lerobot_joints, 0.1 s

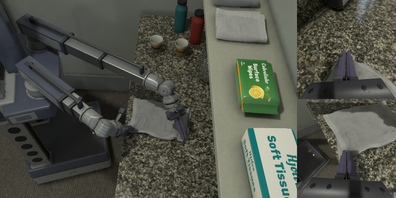R joints 55 35 35 38 -91 89, 437 -466 21, 49 37 -79, 60 -80 0, 2. L joints -46 207 217 25 -53 142, 664 -581 37, 17 -67 -73, -97 -25 0, 2. Torso joints 601. Camera 364 -1160 1174, 14 58 -80, 97 -25 -1
{"right_j1.pos": 54.7, "right_j2.pos": 34.5, "right_j3.pos": 34.5, "right_j4.pos": 37.6, "right_j5.pos": -91.1, "right_j6.pos": 88.8, "right_grip.pos": 2, "left_j1.pos": -45.8, "left_j2.pos": 207.0, "left_j3.pos": 216.8, "left_j4.pos": 25.5, "left_j5.pos": -53.4, "left_j6.pos": 141.5, "left_grip.pos": 3, "t1.pos": 600.9}

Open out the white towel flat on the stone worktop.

{"right_j1.pos": 54.6, "right_j2.pos": 33.9, "right_j3.pos": 33.9, "right_j4.pos": 37.2, "right_j5.pos": -90.8, "right_j6.pos": 88.8, "right_grip.pos": 8, "left_j1.pos": -46.5, "left_j2.pos": 208.3, "left_j3.pos": 218.0, "left_j4.pos": 22.4, "left_j5.pos": -55.9, "left_j6.pos": 143.8, "left_grip.pos": 8, "t1.pos": 600.5}
